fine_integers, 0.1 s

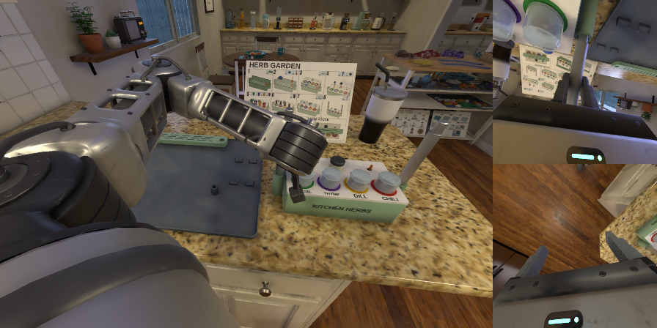R 380 -319 340, 0 0 -100, 0 100 0, 110. L 434 277 163, 63 52 -57, -64 77 1, 22. Base. Head 46 40. Camera 99 61 439, 53 55 -64, 72 -69 0
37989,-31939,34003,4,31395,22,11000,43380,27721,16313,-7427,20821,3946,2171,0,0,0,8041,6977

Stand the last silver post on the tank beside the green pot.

37975,-31946,34004,3,31393,22,11000,43380,27720,15213,-7411,20829,3956,1071,-1,1,1,8039,6975
